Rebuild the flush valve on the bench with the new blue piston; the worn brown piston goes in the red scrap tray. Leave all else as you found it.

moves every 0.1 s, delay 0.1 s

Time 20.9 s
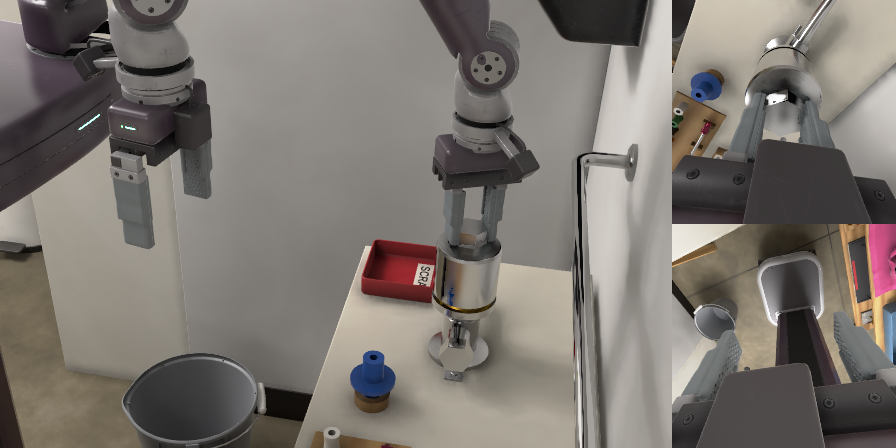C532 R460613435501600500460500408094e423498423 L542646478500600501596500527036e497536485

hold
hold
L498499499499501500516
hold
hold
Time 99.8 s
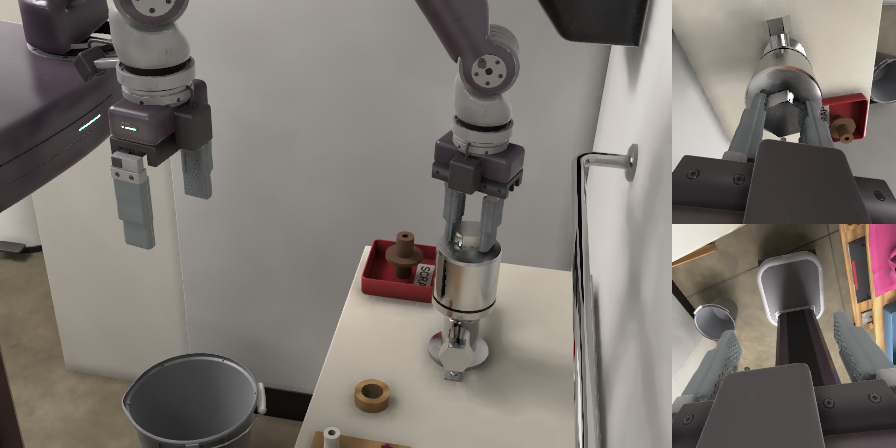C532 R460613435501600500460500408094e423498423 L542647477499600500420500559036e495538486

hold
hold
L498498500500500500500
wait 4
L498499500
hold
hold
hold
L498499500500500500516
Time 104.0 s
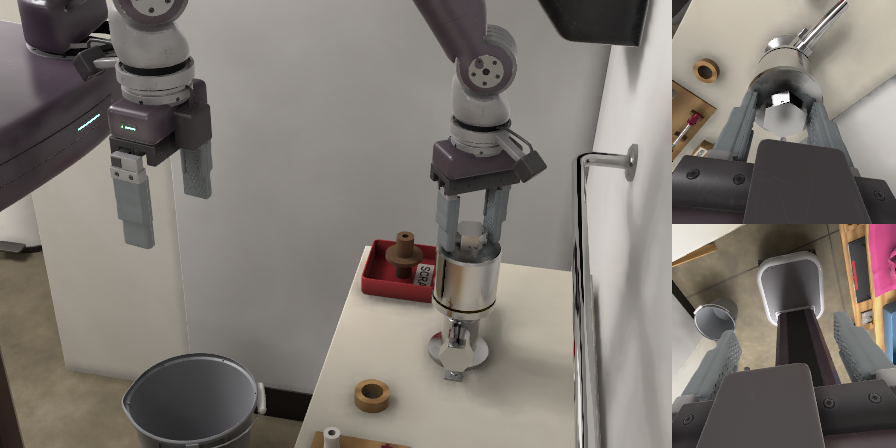C532 R460613435501600500460500408094e423498423 L542647478500600500594500535052e495538485

L498498500500500500460
L497499499500500500464
hold
L497499499500501500500
L497499499500514500500
L497499499500532500500
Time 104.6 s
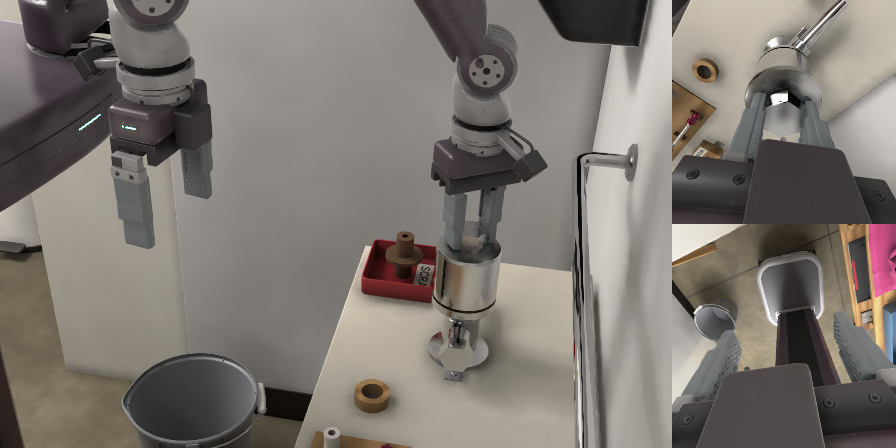C532 R460613435501600500460500408094e423498423 L542647478500600500596500527036e495538486

L497499499500544500500
L497499499500550500500
L497499499501553500500
L497499499501554499500
L497499500500554499500
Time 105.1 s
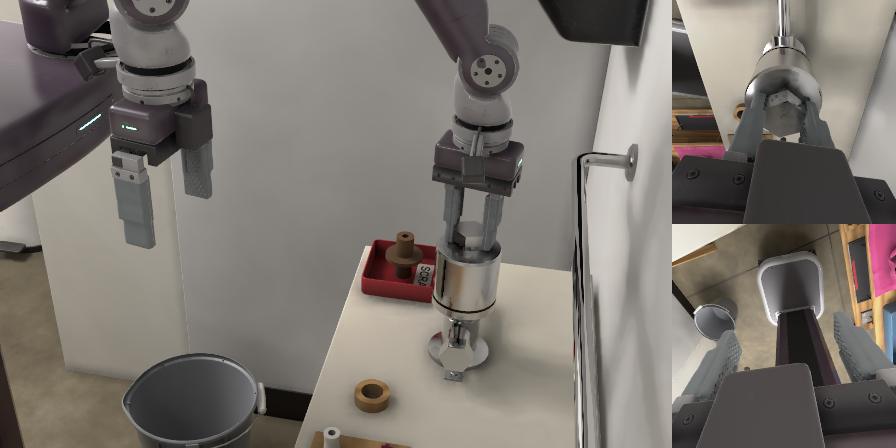C532 R461613435501600500460500408094e423498423 L542647478500600500587500450036e495538486

L496499500500554499500
L496499500500554499500
L496499500500553499500
L496499500500553499500
L496499500500554499500
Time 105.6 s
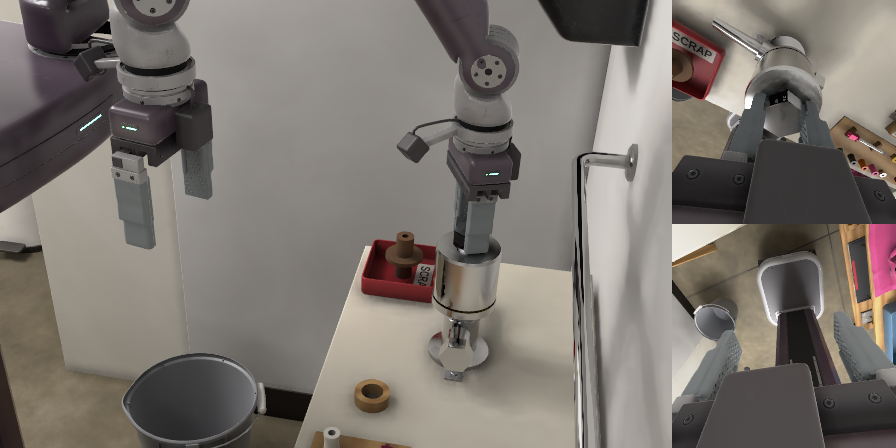C532 R461613435501600500460500408094e423498423 L543647478500600500507500400036e495538486

L496499500500554499500
L496499500500553500500
L496499500501554500500
L496499500501554500500
L496499501501554499500
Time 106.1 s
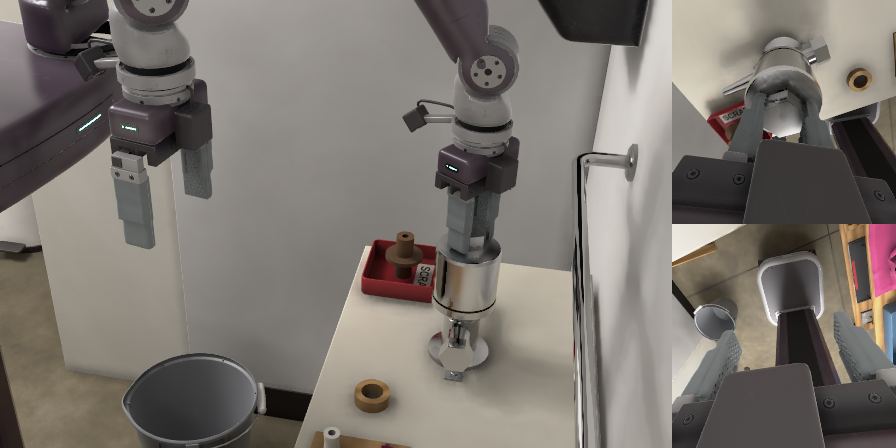C532 R461613435501600500460500408094e423498423 L542647477500600500420500440036e495538486

L497499501501554499500
L497499501501554499500
L497499501501553499500
L497499501501549499500
L497499501500544499500
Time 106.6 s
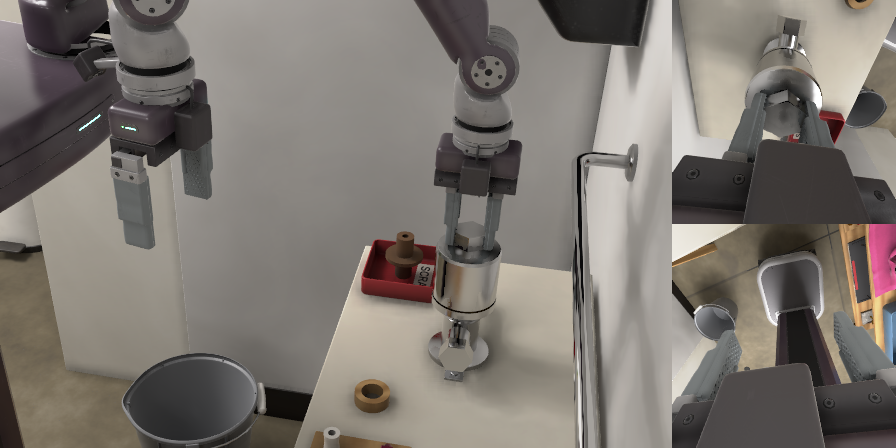C532 R460613435501600500460500408094e423498423 L542647477499600500405500532036e495539486

L497499501500536499500
L497499501500529499500
L497499501500523499500
L497499500500519499500
L497499500500516499500
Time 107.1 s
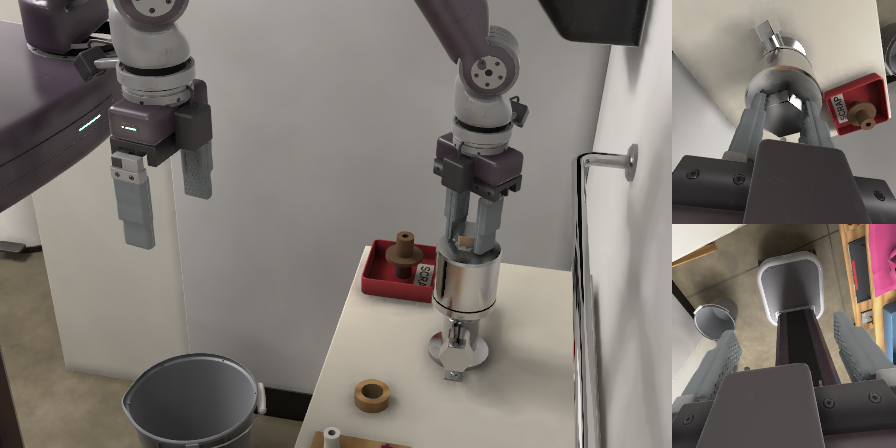C532 R460613435501600500460500408094e423498423 L542648478499600500436500577036e496539486

L497499500500514499500
L497499500500513499500
L497499500500512499500
L497499500500510499500
L497499500500507499500
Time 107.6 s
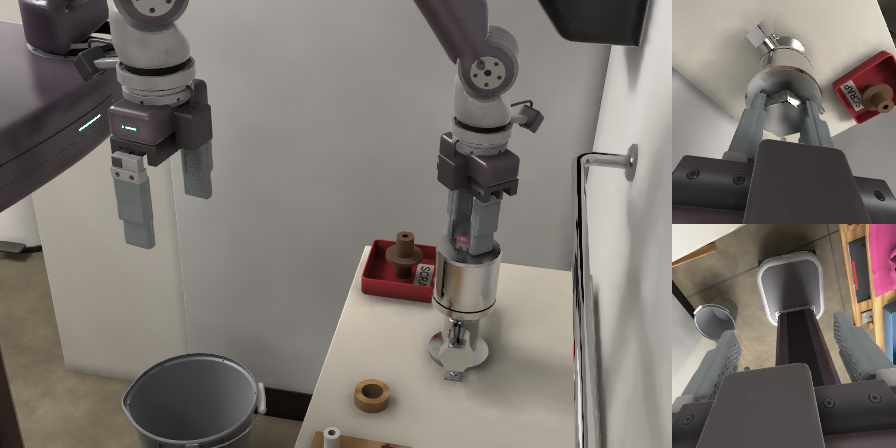C532 R460613435501600500460500408094e423498423 L542648478500600500453500588036e495539485

L498499500500500500500
hold
hold
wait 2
L498499500500500500524
L498498500
